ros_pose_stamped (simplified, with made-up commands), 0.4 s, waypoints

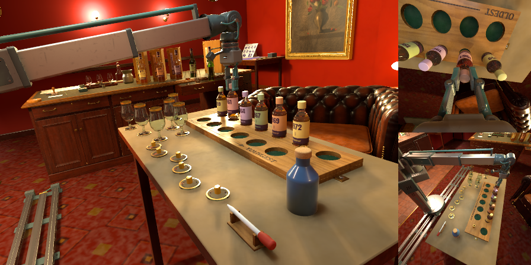R 692 -714 153, 0 0 -100, 67 74 0, 19. Base. Camera -310 -791 309, 93 21 -31, 19 -98 -9
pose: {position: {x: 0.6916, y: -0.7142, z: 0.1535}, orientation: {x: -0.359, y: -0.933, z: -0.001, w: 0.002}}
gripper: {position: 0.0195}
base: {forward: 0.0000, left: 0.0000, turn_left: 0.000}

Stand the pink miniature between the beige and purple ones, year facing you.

pose: {position: {x: 0.6913, y: -0.7148, z: 0.1442}, orientation: {x: -0.359, y: -0.933, z: -0.001, w: 0.002}}
gripper: {position: 0.0000}
base: {forward: 0.0001, left: 0.0001, turn_left: 0.000}
